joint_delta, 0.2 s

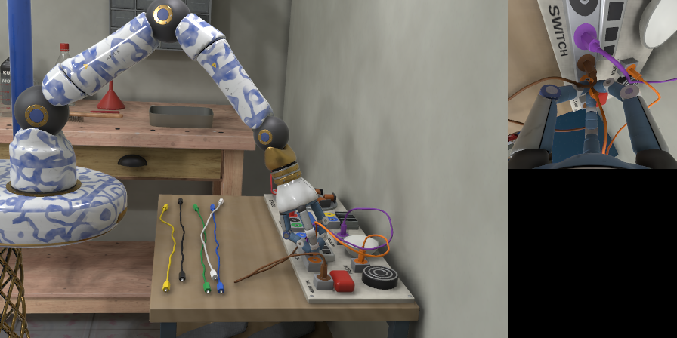R joints -14 46 -20 95 20 16 2, 670 -44 61, 44 -14 -89, 85 -27 46, 7, tips 0 -12 144, 10 5 144, -10 3 145. Torso joints 529. Base. Camera 666 -1264 562, -10 96 -27, 99 13 6

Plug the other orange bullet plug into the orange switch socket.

R513506511492502503493501t500516491i476488483m524489482 B500500500
